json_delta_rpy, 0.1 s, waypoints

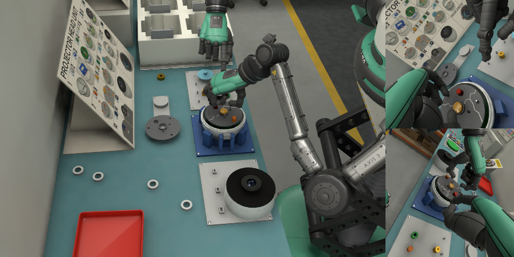R 470 -164 929, 0 5 -100, 3 100 5, 0, tips 36 81 94, 29 116 119, 5 39 74, -10 37 74, -24 37 73. L 456 9 913, 1 0 -100, -97 24 -1, 14, tips 17 -27 107, 17 -68 107, 6 -43 74, -10 -40 66, -22 -39 59. Base. Camera 502 860 1672, 3 -71 -71, -100 -4 0

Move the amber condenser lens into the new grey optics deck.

{"right": {"position": {"x": 0.8, "y": 0.3, "z": -0.5}, "rotation": {"roll": 0.0, "pitch": -0.1, "yaw": -0.2}, "thumb": {"thumb_x": -3.0, "thumb_y": -2.0, "thumb_z": 0.0}, "index": {"index_x": 0.0, "index_y": -6.0, "index_z": 3.0}, "middle": {"middle_x": 0.0, "middle_y": 0.0, "middle_z": -7.0}, "ring": {"ring_x": 0.9, "ring_y": -1.0, "ring_z": -11.7}, "little": {"little_x": 3.0, "little_y": -1.0, "little_z": -15.0}}, "left": {"grip": 0.15, "thumb": {"thumb_x": 0.0, "thumb_y": 0.2, "thumb_z": 0.1}, "index": {"index_x": -0.8, "index_y": -0.2, "index_z": 0.3}, "middle": {"middle_x": 0.0, "middle_y": 0.0, "middle_z": 0.1}, "ring": {"ring_x": 0.0, "ring_y": 0.0, "ring_z": 0.2}, "little": {"little_x": 0.2, "little_y": 0.0, "little_z": 0.0}}, "base": {"forward": -0.1, "left": 0.2, "turn_left": 0.0}}
